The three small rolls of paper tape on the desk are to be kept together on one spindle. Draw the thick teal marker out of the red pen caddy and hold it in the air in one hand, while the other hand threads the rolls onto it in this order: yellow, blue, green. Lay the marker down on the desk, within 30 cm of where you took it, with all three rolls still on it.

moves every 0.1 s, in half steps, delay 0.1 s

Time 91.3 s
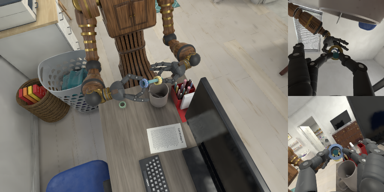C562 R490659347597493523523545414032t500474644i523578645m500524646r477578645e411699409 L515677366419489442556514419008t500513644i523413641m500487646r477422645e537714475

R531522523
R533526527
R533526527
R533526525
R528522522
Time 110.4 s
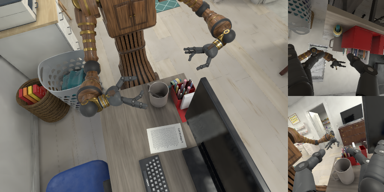C562 R485656343590499543542526413057t500462645i523602629m500537647r477602629e415687396 L567698404421543457551507414059t500539645i523398629m500462647r477397629e595686513

done
